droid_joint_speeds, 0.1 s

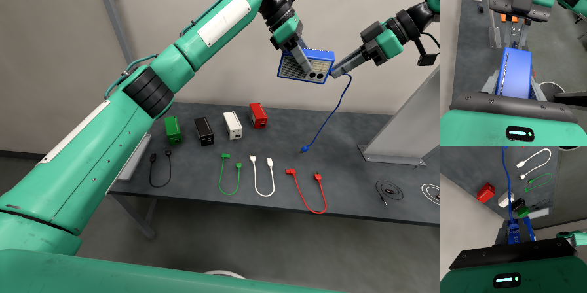R joints 90 52 -63 88 111 -86 -35, 651 -260 386, 17 59 -79, -96 27 0, 21. L joints 90 -3 -56 53 104 -87 -47, 663 -179 403, -19 -69 -70, -96 27 0, 60. Torso joints 619. Camera 136 6 609, 67 7 -74, 11 -99 0

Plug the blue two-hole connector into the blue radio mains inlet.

[0.00, -0.07, 0.00, 0.00, -0.04, 0.03, 0.06, 1.00, 0.00, 0.00, 0.00, 0.00, 0.00, 0.00, 0.00, 0.55, 0.000]
